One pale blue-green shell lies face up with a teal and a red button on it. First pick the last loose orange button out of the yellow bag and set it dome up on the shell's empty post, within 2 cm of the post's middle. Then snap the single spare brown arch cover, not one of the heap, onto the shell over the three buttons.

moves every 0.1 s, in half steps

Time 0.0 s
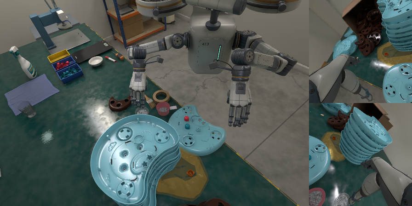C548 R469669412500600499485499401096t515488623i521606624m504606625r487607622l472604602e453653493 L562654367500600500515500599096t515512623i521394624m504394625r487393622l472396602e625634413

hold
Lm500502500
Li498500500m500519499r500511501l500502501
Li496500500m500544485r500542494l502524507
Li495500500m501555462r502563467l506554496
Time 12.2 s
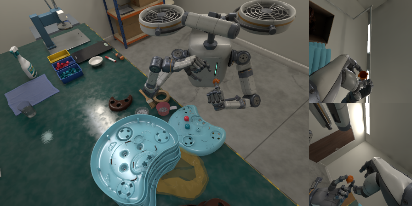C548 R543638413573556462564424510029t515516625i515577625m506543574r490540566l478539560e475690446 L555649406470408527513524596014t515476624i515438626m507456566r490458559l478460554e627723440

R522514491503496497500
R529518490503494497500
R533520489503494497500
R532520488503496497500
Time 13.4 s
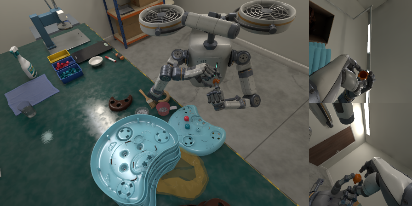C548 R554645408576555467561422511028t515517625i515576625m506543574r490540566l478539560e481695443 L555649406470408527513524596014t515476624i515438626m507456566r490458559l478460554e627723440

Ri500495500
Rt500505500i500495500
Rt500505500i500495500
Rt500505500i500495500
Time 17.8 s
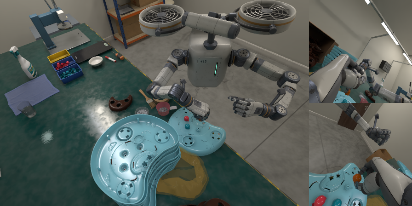C548 R541692391510599496597489479012t515528624i515566625m506545563r490542556l478542551e481685439 L573663394419500559551550570000t515465624i516444626m506457574r490460566l478461559e661681435

R495574483509504519500 L518508484459498442500t500495500i500505499
R498558491504502510500 L516508485459498442500t500495500
R500540497 L516508485459498442500t500495500
R500524500 L514510485461498441500t500498499i500502499
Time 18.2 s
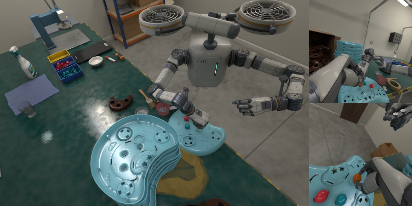C548 R539706389500600500597500477012t515528624i515566625m506545563r490542556l478542551e483688439 L578667389432556548573541555000t515460625i516448626m506456574r490460566l478461559e661669433

R500510500500500500500 L514512485461498441500t500493498i501507498m500500499r500500499l501500499
L515512487461500444500t500496498i501506498m501500497r500500497l501500497
L512510489465500448500
L510510491467498454500m500500497r500500497
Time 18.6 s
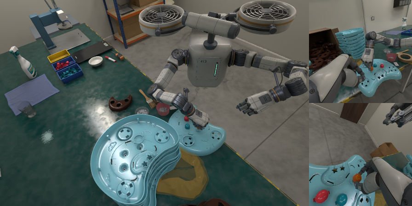C548 R539706389500600500597500477012t515528624i515566625m506545563r490542556l478542551e483689440 L581670386458585531584524548000t515460624i517449625m507456571r490460564l479461557e658659432

L506508492476498467500m500500497r500499498l500499498
L506506495484500479500
Li501504499r499499498
L500500500
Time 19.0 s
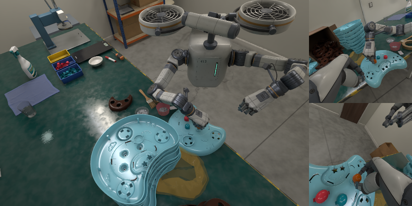C548 R539706389500600500597500477012t515528624i515566625m506545563r490542556l478542551e483689440 L583672385473594519588515546000t515460624i517449625m506456569r490459561l479460555e657656431

L499500499500500500500
hold
hold
R497504500
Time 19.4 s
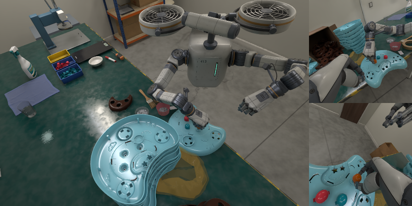C548 R539706389500600500597500477012t515528624i515566625m506545563r490542556l478542551e483689440 L583672384474594519588515546000t515460624i517449625m506456569r490459561l479460555e657656431

R496510501
R496518501 Lt500497499i500504499
R496522501
R497526500
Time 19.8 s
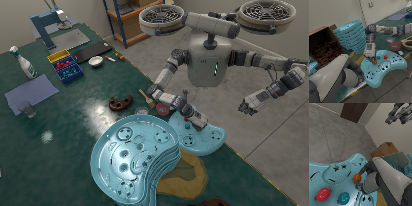C548 R538710389500600500597500477012t515528624i515566625m506545563r490542556l478542551e482691441 L583672384473594519588515546000t515461624i517449625m506456569r490459561l479460555e657656431

R499524499 Li501503499
R500516500
R500510500
R500506500
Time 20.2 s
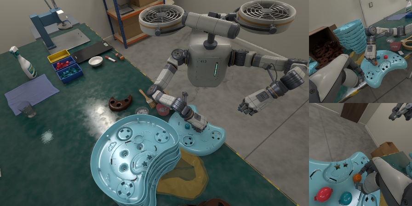C548 R538713389500600500597500477012t515528624i515566625m506545563r490542556l478542551e482693442 L583672384473594519588515546000t515461624i517449625m506456569r490459561l479460555e657656431

hold
hold
hold
Rt500509498i501491498r500501500
Rt500503499i500497499r500501500
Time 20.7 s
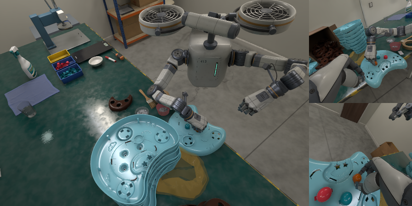C548 R538714389500600500597500477012t515528624i515566625m506545563r490542556l478542551e481693442 L583672384473594519588515546000t515461624i517449625m506456569r490459561l479460555e657656431

Rt500499500i500501500r500499500
Rt500497500i500503500r500499500
Rt500495500i500505500
Rt500494500i500506500m500499505r500499504l500498504
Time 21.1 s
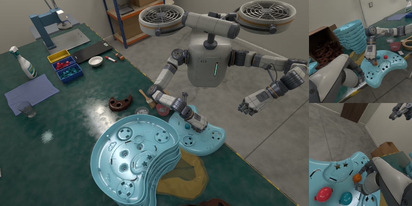C548 R538714389500600500597500477018t515524624i515570625m506545563r490542556l478542551e481693442 L583672384473594519588515546000t515461624i517449625m506456569r490459561l479460555e657656431

Rt500496500i500504500m500498507l500499503
Rm500498508r500499507l501498506
Rm500500506l501500503
Rm500501504r500500504l500500503
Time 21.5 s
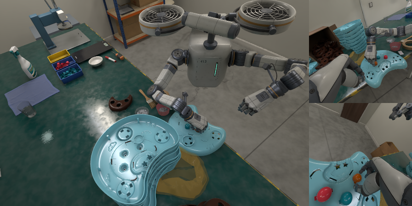C548 R538714389500600500597500477022t515521624i515573625m506543572r490541563l478540556e481693442 L583672384473594519588515546000t515461624i517449625m506456569r490459561l479460555e657656431

R500498500r500500502l500500502
R500492500i500499500r500500502
R500482500m500500501
R500466500l501500501
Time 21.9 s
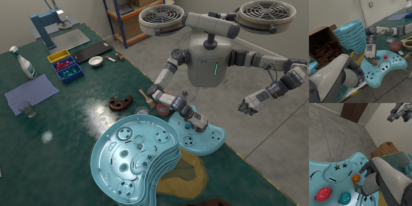C548 R538712389500600500597500477022t515521624i515573625m506543573r490541565l478540558e482692442 L583672384473594519588515546000t515461624i517449625m506456569r490459561l479460555e657656431

R499458501
R499470501
Rl500499501e512508495
Rt500498500i500502500e517520495
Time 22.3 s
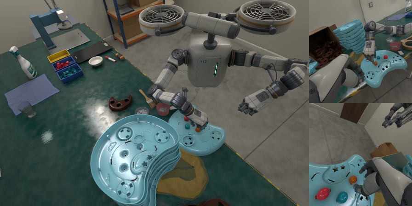C548 R538706389500600500597500477022t515521624i515572625m506543574r490541566l479539559e483690440 L583672385473594519588515546000t515461624i517449625m506456569r490459561l479460555e657656431

R487484504499504501500t500486500i500514500
R470458508496510501500t500474500i500526500
R442450517493518504500t501471499i500529498
R421460525490524507500t500479498
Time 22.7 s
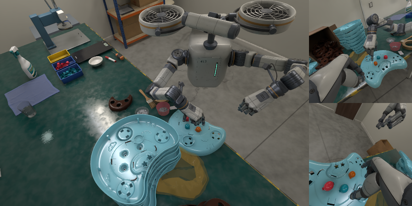C548 R529698391498600496595501468064t515493624i515601625m506543574r490541566l478539560e479689442 L583672384473594519588515546000t515461624i517449625m506456569r490459561l479460555e657656431

R403472530487530506500t500490498
R392478532487532506500t500497499
R388484533485534508500
R385486533485536510500e444496582
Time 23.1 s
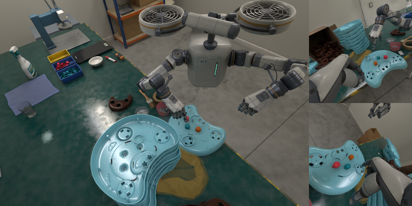C548 R505693398491599486584500445072t515488623i515605624m506543574r490541566l478539560e465688457 L583672384473594519588515546000t515461624i517449625m506456569r490459561l479460555e657656431

R388490533487536512500
R388492533489538512500
R388496533488538513500
R386498535489538515500e472476598
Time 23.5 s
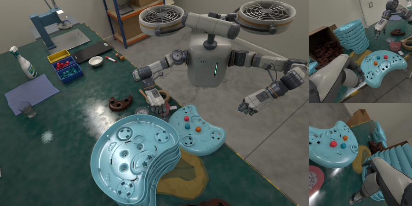C548 R483692404479596481567500426072t515488623i515605624m506543574r490541566l478539560e455685477 L583672384473594519588515546000t515461624i517449625m506456569r490459561l479460555e657656431

R403500533491532514500e481472590
R427504530494526511500e489474574
R443506529497520511500e499504544
R444506531497520511500e509544519
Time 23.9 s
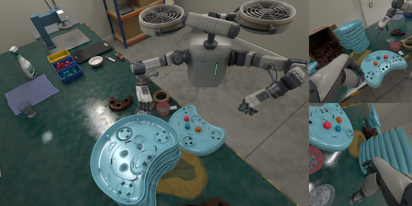C548 R464692411466592482549501413072t515488623i515605624m506543574r490541566l478539560e453682493 L583672384473594519588515546000t515461624i517449625m506456569r490459561l479460555e657656431

R431514543495526512500e517570517
R420520558495532515500
R414522569496536517500
R411524571499536517500
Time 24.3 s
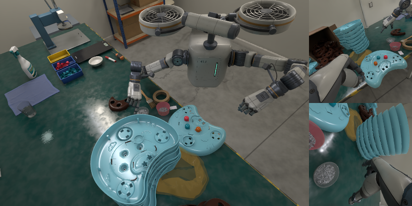C548 R446696424453587487527501404072t515488623i515605624m506543574r490541566l478539560e458698497 L583672384473594519588515546000t515461624i517449625m506456569r490459561l479460555e657656431

R409526573499536517500
R411528571496536517500
R418530565498530515500
R426536558499524511500
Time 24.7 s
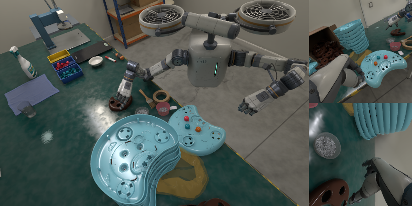C548 R427702439442581498503500400072t515488623i515605624m506543574r490541566l478539560e465709504 L583672384473594519588515546000t515461624i517449625m506456569r490459561l479460555e657656431

R441540545500516508500
R456538534
R470530524501504501500
R486530515
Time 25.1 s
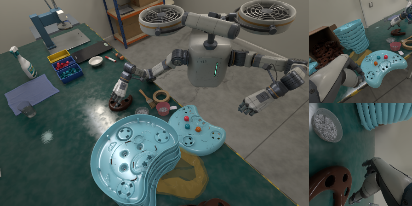C548 R419706445438579501498500400072t515488623i515605624m506543574r490541566l478539560e470713508 L583672384473594519588515546000t515461624i517449625m506456569r490459561l479460555e657656431

R503498500500500500500 L500498503
hold
hold
hold
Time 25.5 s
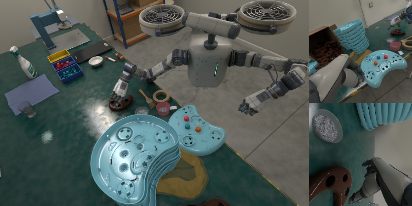C548 R419706445438579501498500400072t515488623i515605624m506543574r490541566l478539560e470713508 L583672384473594519588515546000t515461624i517449625m506456569r490459561l479460555e657656431

hold
R499502501e497494508
Re495488518
Re494482524
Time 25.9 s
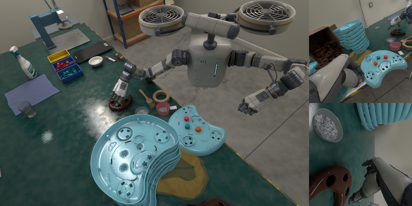C548 R419706445438579501498500400072t515488623i515605624m506543574r490541566l478539560e469712510 L583672384474594519588515546000t515461624i517449625m506456569r490459561l479460555e657656431

Re496484520
R499500499
hold
hold
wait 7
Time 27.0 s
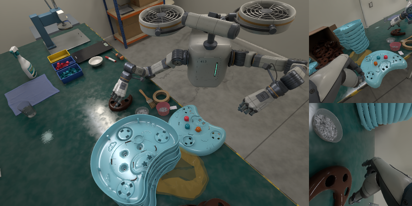C548 R419706445438579501498500400072t515488623i515605624m506543574r490541566l478539560e468710512 L583672384473594519588515546000t515461624i517449625m506456569r490459561l479460555e657656431

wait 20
Re504496502 Le503496500
R500502500e510492505 L500502500e504492502
Re514490506 Le505488503
Re514488506 Le507484505
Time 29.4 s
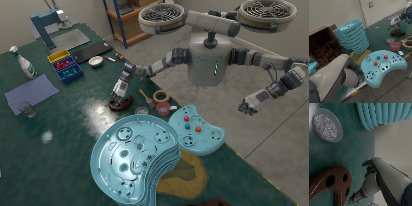C548 R419706445438579501498500400072t515488623i515605624m506543574r490541566l478539560e470709513 L583672384474594519588515546000t515461624i517449625m506456569r490459561l479460555e658654431

Re517484507 Le507480505
Re521480508 Le508478506
Re522478510 Le508476506
Re522478510 Le507476505
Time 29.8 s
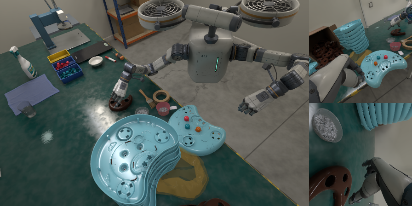C548 R419706445438579501498500400072t515488623i515605624m506543574r490541566l478539560e474705514 L583672384474594519588515546000t515461624i517449625m506456569r490459561l479460555e659649432

Re522476507 Le507474505
Re522474507 Le507472505
R500502500e522474507 L500500500e507474505
Re519474507 Le505476503
